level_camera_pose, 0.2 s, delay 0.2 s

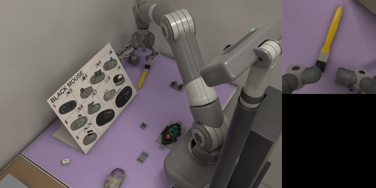R 11 1115 1263, 0 100 -1, -100 0 1, 22, tips 0 -24 158, 30 125 156, 0 22 160, -30 125 157. Base. Camera 1220, 0 74 68, 100 0 0
R503779566500600499400500501022t500500500i500500500m500500500r500500500 B500500500

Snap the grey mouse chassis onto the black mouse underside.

R497782576500600500413500450023
